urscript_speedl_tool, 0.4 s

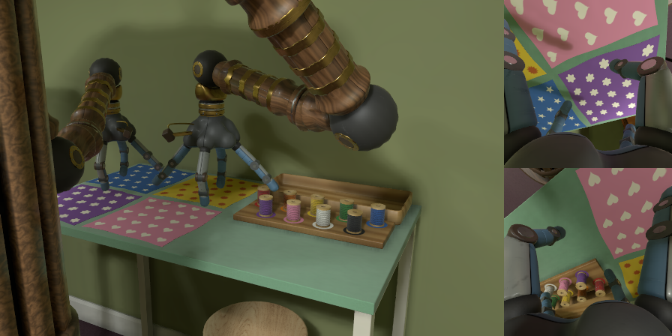R -91 350 1070, 0 100 0, 19 0 98, 115, tips 0 -68 179, 141 0 162, 0 67 179, -146 0 157. L -380 376 1256, 1 100 0, -9 0 -100, 111, tips 0 66 179, 146 0 158, 0 -65 179, -146 0 157. Base. Camera 1232, 0 27 96, 100 0 0

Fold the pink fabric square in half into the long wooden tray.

speedl(in_tool([0.032, 0.003, 0.026, 0.00, 0.00, 0.04]), a=5) # right
rq_move(127) # right
set_thumb([0.000, 0.016, 0.000]) # right
set_index([0.000, 0.000, 0.000]) # right
set_middle([0.000, -0.015, 0.000]) # right
set_ring([0.000, 0.000, 0.000]) # right
speedl(in_tool([0.021, 0.037, 0.009, -0.01, 0.00, 0.13]), a=5) # left
rq_move(128) # left
set_thumb([0.000, -0.015, 0.000]) # left
set_index([0.000, 0.000, 0.000]) # left
set_middle([0.000, 0.014, 0.000]) # left
set_ring([0.000, 0.000, 0.000]) # left
set_base([0.000, 0.000, 0.000])
